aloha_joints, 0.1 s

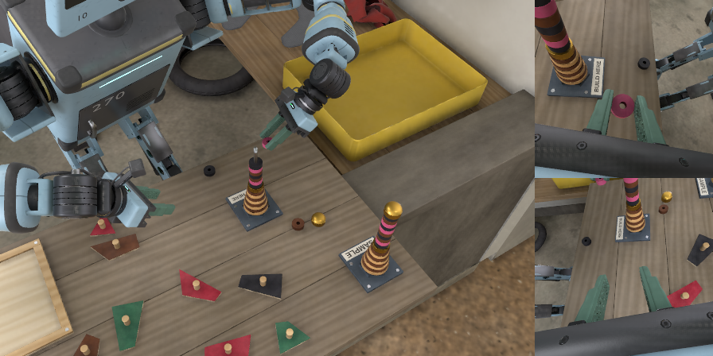R joints 143 56 -105 108 -45 57 -50, 487 -148 188, 0 70 -71, 100 0 0, 41. L joints 138 54 -112 103 142 -67 102, 461 172 121, -27 -65 -72, -93 37 1, 28. Torso joints 357. Base. Camera 1081 -412 1033, -46 43 -78, 67 74 1
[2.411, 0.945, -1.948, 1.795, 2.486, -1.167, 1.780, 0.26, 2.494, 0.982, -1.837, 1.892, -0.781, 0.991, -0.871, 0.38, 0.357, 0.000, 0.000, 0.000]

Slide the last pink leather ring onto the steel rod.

[2.450, 0.848, -1.911, 1.667, 2.547, -1.237, 1.801, 0.17, 2.492, 0.983, -1.837, 1.892, -0.781, 0.990, -0.873, 0.38, 0.357, 0.000, 0.000, 0.000]
